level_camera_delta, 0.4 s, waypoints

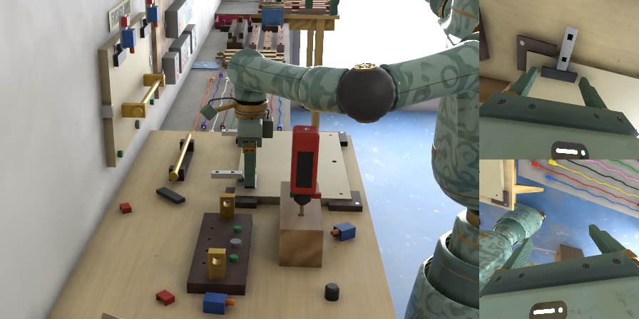R 217 312 1826, 1 100 -1, -44 1 90, 110. L 24 550 1273, 1 100 0, 4 0 100, 82. Base. Camera 593, 0 38 92, 100 0 0

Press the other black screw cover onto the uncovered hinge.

R500500500 L470471493495484508500 B500500500
